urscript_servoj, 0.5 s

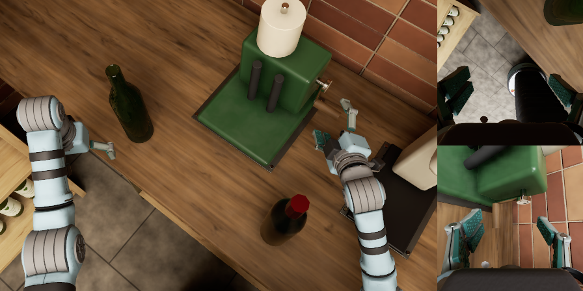R joints 21 35 108 22 -65 -52, 563 -376 1040, 89 -11 -45, 37 -39 84, 90. L joints 70 0 45 0 -115 0, 553 212 1006, 0 0 -100, 0 -100 0, 120. Torso joints 366. Camera 219 -52 1820, 37 -6 -93, -13 -99 1
servoj([0.3728, 0.6076, 1.8910, 0.3764, -1.1374, -0.9124]) # right
rq_move(64) # right
servoj([1.2232, -0.0001, 0.7852, 0.0005, -2.0090, 0.0007]) # left
rq_move(0) # left
set_torso([0.366])

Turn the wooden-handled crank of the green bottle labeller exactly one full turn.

servoj([0.3182, 0.5734, 1.7715, 0.2952, -0.9636, -0.9581]) # right
servoj([1.2241, -0.0005, 0.7824, -0.0002, -2.0080, 0.0007]) # left
